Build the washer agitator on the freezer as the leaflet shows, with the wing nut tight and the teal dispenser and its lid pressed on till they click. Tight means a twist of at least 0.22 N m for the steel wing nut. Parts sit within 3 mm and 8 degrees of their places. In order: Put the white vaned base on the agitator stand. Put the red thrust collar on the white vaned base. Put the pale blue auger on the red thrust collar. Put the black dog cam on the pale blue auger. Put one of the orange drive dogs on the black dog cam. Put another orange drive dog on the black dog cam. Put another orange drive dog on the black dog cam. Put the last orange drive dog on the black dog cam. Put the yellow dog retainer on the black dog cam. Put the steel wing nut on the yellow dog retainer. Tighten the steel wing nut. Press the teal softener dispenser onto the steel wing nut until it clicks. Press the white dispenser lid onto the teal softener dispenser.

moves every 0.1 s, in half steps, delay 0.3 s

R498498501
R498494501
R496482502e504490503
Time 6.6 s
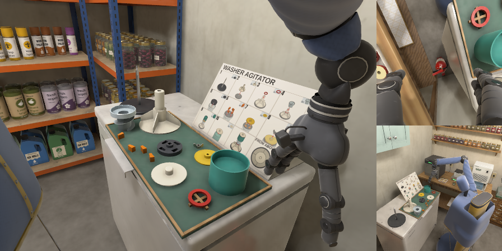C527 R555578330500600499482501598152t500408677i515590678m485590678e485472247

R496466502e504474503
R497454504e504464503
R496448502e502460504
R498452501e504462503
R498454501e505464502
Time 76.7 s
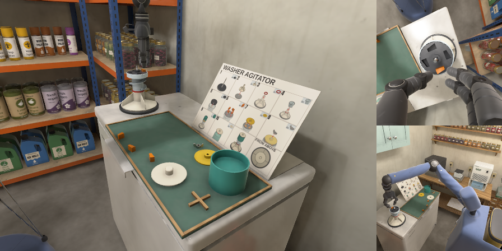C527 R446551517501600498486502599030t500473677i515527678m485525678e420448410

R504514402498492501500e533488414
R502522403500494500500e538498411
R501526406500494500500e536506412
R502528403498494501500e533508414
R501532406498494501500e532512417
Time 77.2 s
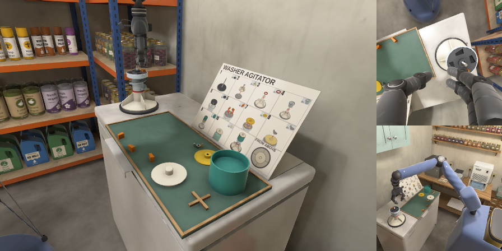C527 R448548495501600498481502598032t500472677i515527678m485527678e425441391

R502534408500492500500e529514416
R502536408501492502500e526516418
R502538408499494503500
R502538410498494501500
R502542410500494500500e519522422
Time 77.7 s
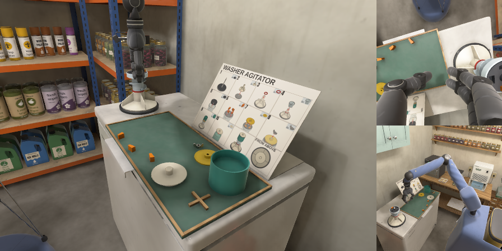C527 R449558468501600499474501597032t500472677i515527678m485527678e434442365

R502542412500494500500
R502542410500492500500
R502544412498492501500e513530423
R502548412498494501500e513536423
R502548415500494500500e525562416
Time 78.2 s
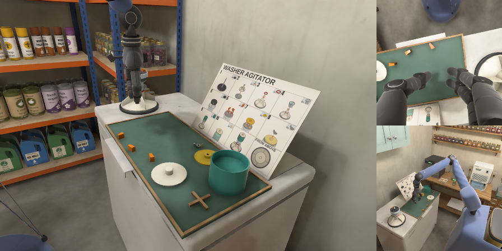C527 R450570442501600500468500595032t500472677i515527678m485527678e439447341

R503550417500494500500e525568416
R503552426500494500500
R500548441
R497538461497498499500
R498528480
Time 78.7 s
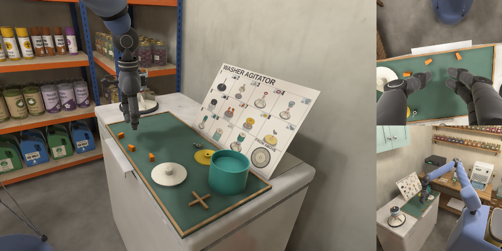C527 R452584418500600501462499593032t500472677i515527678m485527678e444460317

R498514492
hold
hold
hold
R498510501
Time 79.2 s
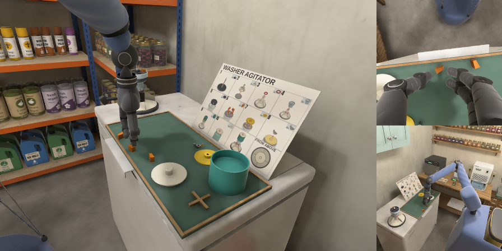C527 R452593410500600500461500592032t500472677i515527678m485527678e445467310

R498524501500502500500e515534494
R498530501e520550491
R498528501e517542493
R496518502e510522497
R496508500
R496502502
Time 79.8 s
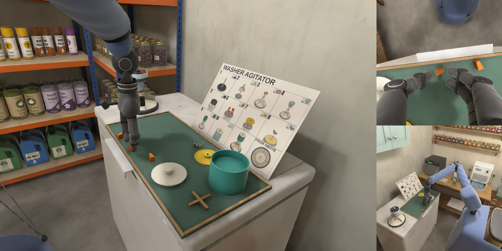C527 R452598410500600500461500592032t500472677i515527678m485527678e448473309

hold
hold
Rt500505500i500495500m500495500
Ri500494500m500494500
Rt500505500
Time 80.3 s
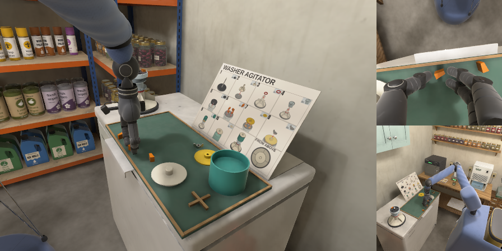C527 R452601410500600500461500592032t500472677i515527678m485527678e449475310

Rt500505500i500494500m500494500
Rt500505500i500494500m500495500
Rt500503499i500497499m500497499
Rt500505498i500496498m500497498
hold
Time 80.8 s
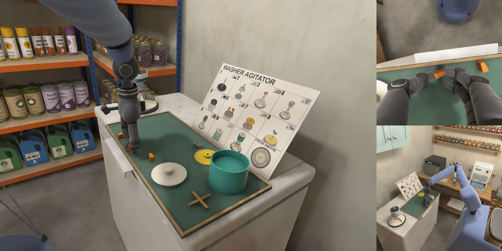C527 R452601410500600500461500592019t500478677i515520679m485520678e449475310

Rt500505498i500494498m500497499
hold
hold
R497472506500496500500t500504499
R493446517500490500500
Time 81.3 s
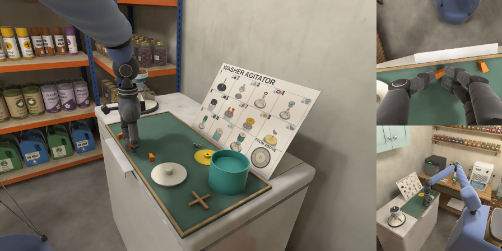C527 R452601410500600500461500592015t500480676i515520678m485515677e449475310

R489432542502480499500e488460529
R488426566500472500500
R487426577500470500500
R484432579500470500500
R484434579500470500500e489456572
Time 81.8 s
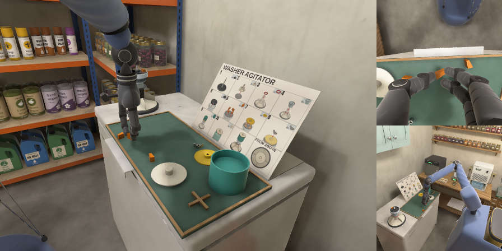C527 R451590417500600500451500587014t500480676i515520678m485514676e447470312

R483434582500470500500e485456574
R482436585500470500500e485462574
R483440586500470500500e484464575
R485440586502470499500e481464574
R484442584502470499500
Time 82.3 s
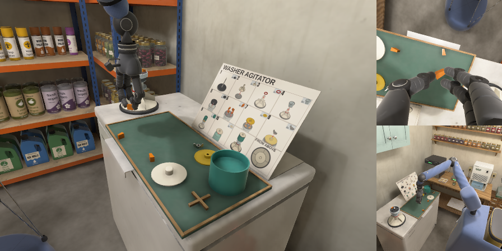C527 R447571439500600500428500569014t500480676i515520678m485514676e444456332

R481442587500470500500
R482444589500470500500
R482448589502470499500e469472578
R482450589502470499500e464472581
R481452590502470499500e463476584
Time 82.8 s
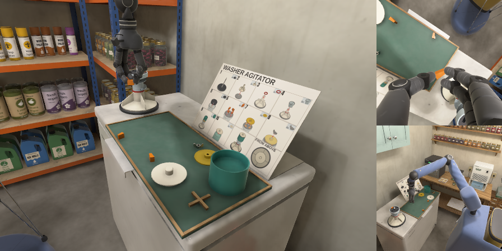C527 R443555464500600499411500545014t500480676i515520678m485514676e438446354

R483456594502470499500
R483460595502470499500
R482464596500470500500
R480472597502470499500e452492596
R480486597501472497500
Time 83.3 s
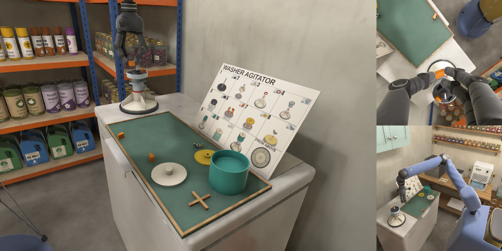C527 R439542489500600500402500517014t500480676i515520678m485514676e427438378

R480510593501470497500
R483538582502472499500
R490562553502484499500
R495574523
R497560504
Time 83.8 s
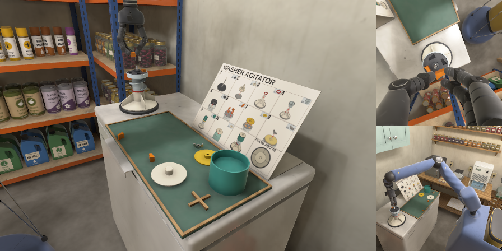C527 R435540516500600499401500488014t500480676i515520678m485514676e414437404

R496538497e519522501
R495516498e509510500
R496504500502500499500
hold
R498498501
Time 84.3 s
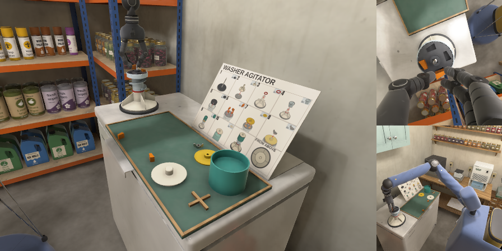C527 R434556521500600499401500484014t500480676i515520678m485514676e417445412

hold
R498498501503504496500
R501498502503508494500
R497498499506506490500
R493498499508502489500
R495500498505500493500
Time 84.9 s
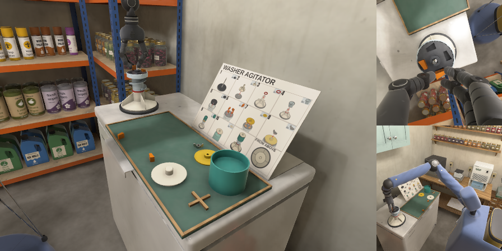C527 R434556521501600501401501485014t500480676i515520678m485514676e418445411

R497502499
R496504502
R496504502
R495500498
hold
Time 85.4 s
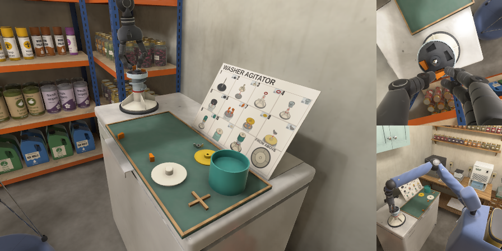C527 R434556521508600505401509488014t500480676i515520678m485514676e419445408

R495498498
R495500498498500501500
R497502499497500504500
R499502503496500505500
R499500503495502507500
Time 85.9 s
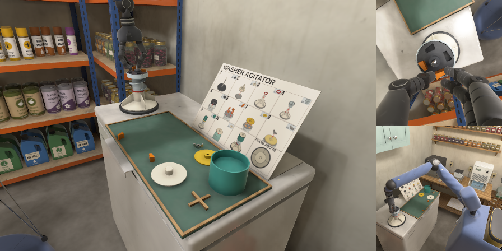C527 R434557521508600505401509488014t500480676i515520678m485514676e419445408

R500500504495502507500
R499498503497500504500
R498498501
hold
hold
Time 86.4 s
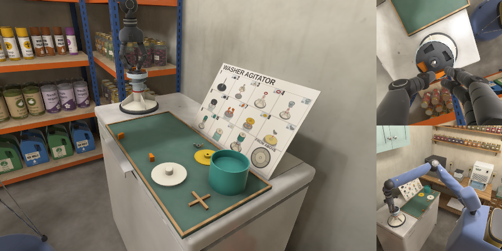C527 R434558521502600501401503489014t500480676i515520678m485514676e419447411

Rt500503499i500495498
Rt500501500i500498500
Rt500499500i500501500m500501500
Rt500498500i500502500m500503500
Rt500497500i500504500m500504500
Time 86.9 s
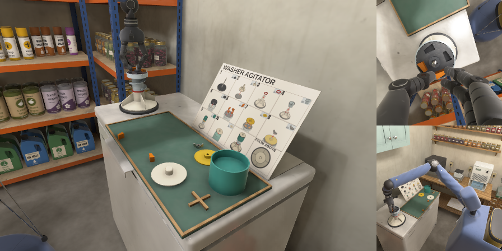C527 R434558521502600501401502488014t500480676i515520678m485514676e419447411

Rt500496500i500505500m500505500
Rt500496500i500505500m500507501
Ri500504500m500506501
Ri500503500m500505501
Rt500499500m500503501
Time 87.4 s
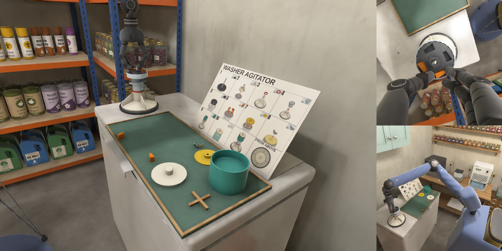C527 R434558521502600501401502488021t500477677i515523678m485518676e419447411

hold
hold
R496470502t500498500i500503500m500503500
R496442497
R497436477500496500500i500499500
R497452452500494500500t500499500i500498500e495466457
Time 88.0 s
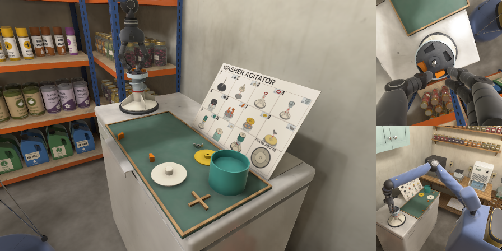C527 R434558521502600501401502488029t500474677i515527678m485524678e419447411

R499476423500492500500
R499502402498490501500
R500520395498490501500
R501530397498492501500
R499534401498492501500e536504415
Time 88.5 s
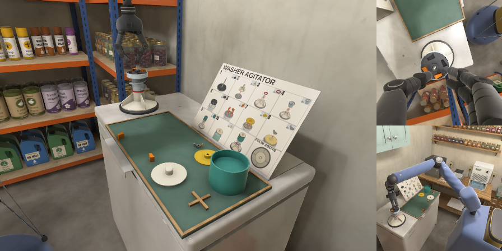C527 R434546511503600502401503484033t500472677i515527678m485527678e418438399

R496536400498490501500e532506417
R497538402498490501500e531512419
R498542403498490501500e531518422
R499546405499490503500e529520423
R499550405499490503500
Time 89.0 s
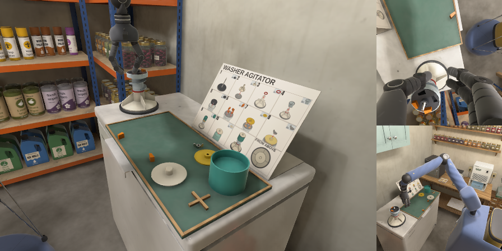C527 R434555482502600501403502475033t500472677i515527678m485527678e428437373

R498552408498490501500
R498556412498490501500
R497560415498492501500e521530438
R496564418498492501500
R499566430497492499500e537558446
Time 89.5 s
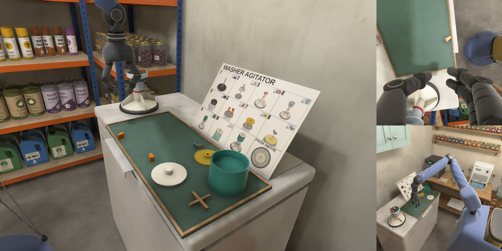C527 R435569454501600501406501466033t500472677i515527678m485527678e436443350

R500564445497492499500e544574456
R500554466498496501500
R497536486
R494516497
R496502500
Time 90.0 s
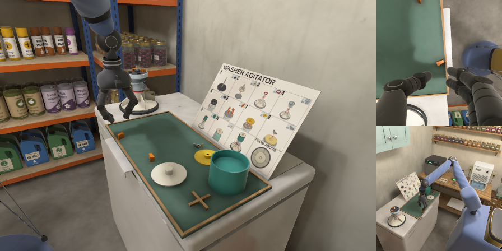C527 R435587434500600500409500458033t500472677i515527678m485527678e444456335

hold
hold
hold
R501510502
R505522504500502500500
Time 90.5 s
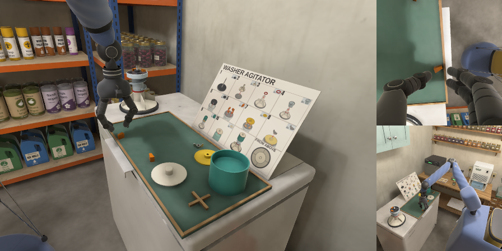C527 R435593432500600500409500458033t500472677i515527678m485527678e446460334

R502528504
R498528501
R497520499
R497510499
R496502502
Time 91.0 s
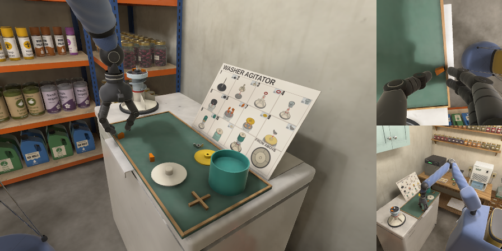C527 R436597432500600500409500459033t500472677i515527678m485527678e448463335

hold
hold
Rt500504500i500496500m500496500
Rt500510500i500489500m500489500
Rt500503499i500498499m500498499
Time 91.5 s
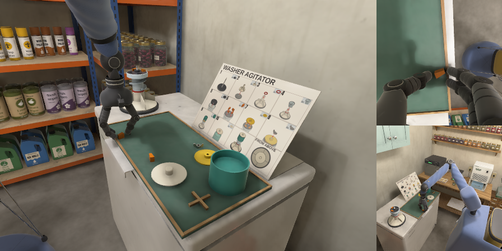C527 R436601432500600500409500459033t500472677i515527678m485527678e449465336

Rt500502500i500498500m500498500
Rt500501500i500499500m500500501
Rt500505499i500496500m500496500
Rt500506499i500495499m500495499
Rt500499500i500499500m500499500
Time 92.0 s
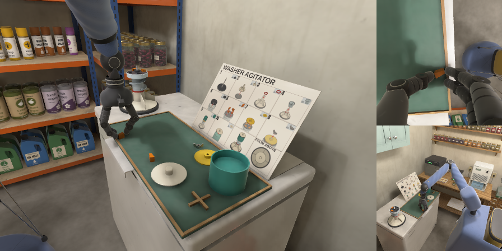C527 R436601432500600500409500459022t500477676i515522678m485522678e449465336

Rt500501499i500498499m500499499
Rt500503499i500496499m500498500
Rt500505499m500498499
Rt500504499
Rm500499500
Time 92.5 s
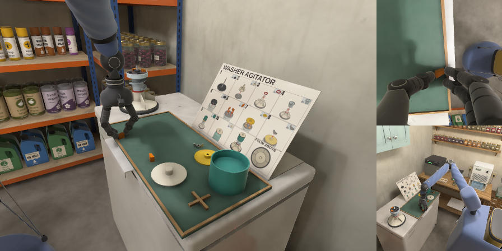C527 R436601432500600500409500459018t500479676i515520678m485519677e449465336

Ri500495499m500499500
Rt500503499
R498494501e497494499
R498472501500494500500
R497448506499488498500
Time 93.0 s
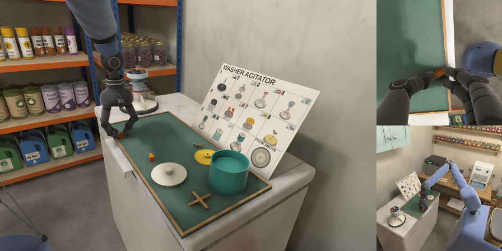C527 R436601432500600500409500459015t500480676i515521678m485516677e449465336

R495428523499476498500
R493418542500464500500e475452521
R494418560500460500500e473450538
R492426570500458500500e475456550
R494432576500458500500e474462557
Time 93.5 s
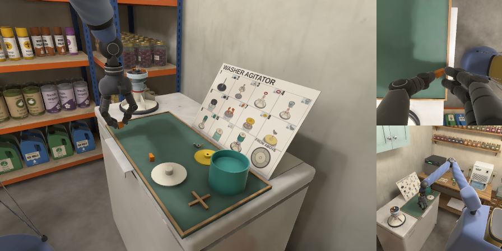C527 R435588436500600500416500446015t500480676i515521678m485516677e446458336

R493436579500460500500e474466562
R490440583500460500500e473468567
R490444583500460500500e472470570
R490448587502460499500e471472573
R491450589502460499500
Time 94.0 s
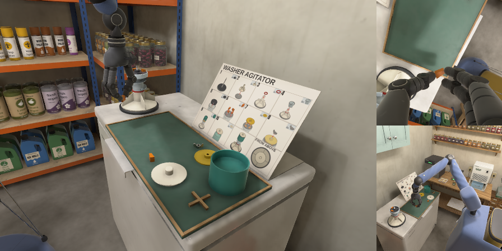C527 R434569456500600500443500418015t500480676i515520678m485516677e437445351

R491454589502458499500
R490456590502458499500
R489460593502460499500
R489464593502460499500i500494498m500499500e454486584
R490470592502462499500
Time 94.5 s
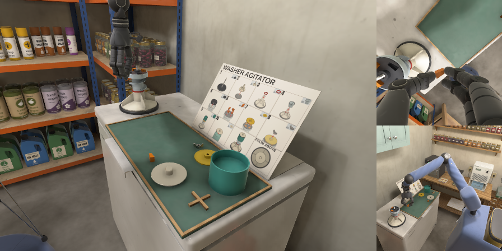C527 R432556480499600500480500402015t500480676i515520678m485516677e428436372

R489478585502466499500
R492504566502480499500
R494526544
R497532520502500499500
R497528504
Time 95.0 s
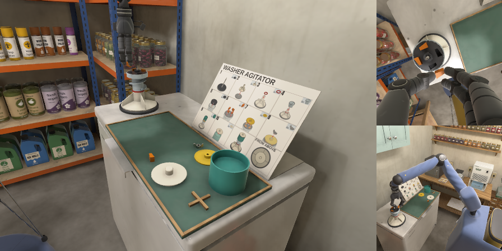C527 R430548505499600500515500401015t500480676i515520678m485515677e415433395

R496516497
hold
hold
hold
R498498501503500501500
